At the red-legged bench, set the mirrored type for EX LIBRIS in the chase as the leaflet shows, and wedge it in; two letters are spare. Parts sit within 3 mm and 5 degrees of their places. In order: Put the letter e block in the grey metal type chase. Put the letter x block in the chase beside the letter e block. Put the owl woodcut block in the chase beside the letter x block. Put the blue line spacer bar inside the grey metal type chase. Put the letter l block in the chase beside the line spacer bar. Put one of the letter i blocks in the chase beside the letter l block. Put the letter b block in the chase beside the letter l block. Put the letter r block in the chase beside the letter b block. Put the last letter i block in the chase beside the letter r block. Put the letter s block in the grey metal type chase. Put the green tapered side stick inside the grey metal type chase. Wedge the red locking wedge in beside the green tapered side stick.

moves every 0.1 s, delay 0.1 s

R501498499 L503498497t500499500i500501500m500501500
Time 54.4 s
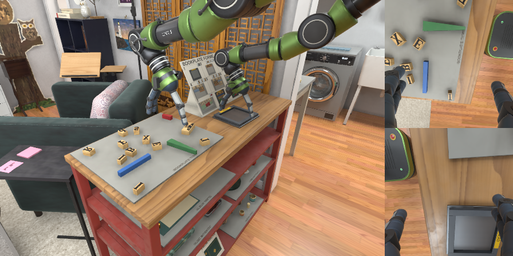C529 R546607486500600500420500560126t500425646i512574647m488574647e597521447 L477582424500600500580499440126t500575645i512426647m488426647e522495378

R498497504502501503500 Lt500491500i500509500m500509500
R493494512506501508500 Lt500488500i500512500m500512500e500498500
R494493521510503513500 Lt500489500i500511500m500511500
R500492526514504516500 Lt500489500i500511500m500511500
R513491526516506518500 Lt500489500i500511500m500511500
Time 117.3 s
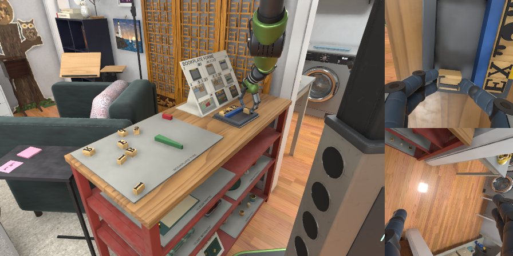C529 R669578488514579560518438577126t500425646i512574647m488574647e645541386 L569622528502600498427503569031t500524645i512476646m488476646e556527443

L502504501t500497499i500502499m500502499
L501502500t500500499i500499500m500499500
Lt500502500i500498500m500497500
Lt500503500i500497500m500497500
Li500497500m500497500
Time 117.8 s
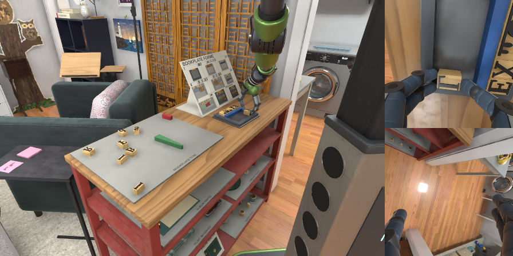C529 R669578488514579560518438576126t500425646i512574647m488574647e645541386 L570624528502600498427503569035t500526645i512474647m488474647e557525446

Lt500502500
L499499499i500498500
Lt500501500m500499500
Lt500501500
hold
Lt500501500
hold
L499499498
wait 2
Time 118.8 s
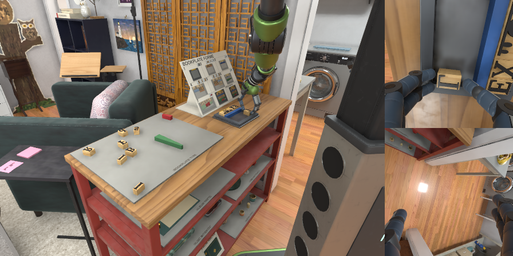C529 R669578488514579560518438576126t500425646i512574647m488574647e645541386 L569624528502600498427503569041t500530645i512471647m488471647e557525446

hold
L500498497505501504500
L500496496509503509500
L500495496512503512500
L499494498513502512500
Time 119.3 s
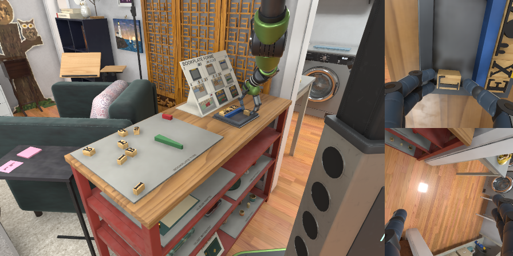C529 R669578488514579560518438577126t500425646i512574647m488574647e645541386 L569624528496600504428495570041t500530645i512471647m488471647e557527443

L496496501512501511500
L495497505510501510500
L492498508507500507500
L491498510
L491499509502499501500
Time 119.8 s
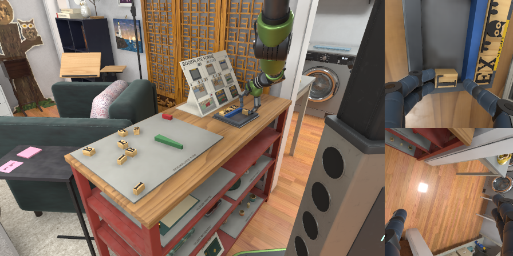C529 R669578488514579560518438576126t500425646i512574647m488574647e645541386 L567622530483597517432475569041t500530645i512471647m488471647e559528439

L492499507
L495499503500498500500
L497499501
hold
L499499499500500500500
